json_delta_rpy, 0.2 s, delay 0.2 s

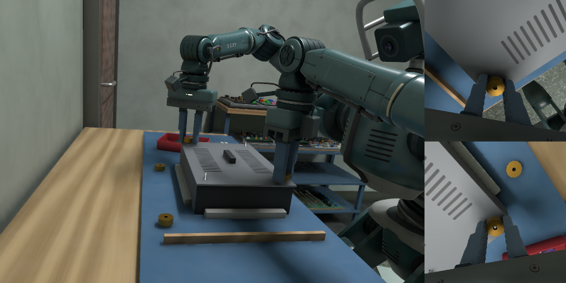R 531 -102 88, 0 0 -100, 88 -47 0, 23. L 387 136 87, 0 0 -100, -78 -62 0, 24. Base. Camera 648 643 272, -22 -94 -24, -97 20 10

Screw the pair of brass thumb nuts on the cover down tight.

{"right": {"rotation": {"roll": 0.0, "pitch": 0.0, "yaw": -0.2}, "grip": 0.00}, "left": {"grip": 0.00}}
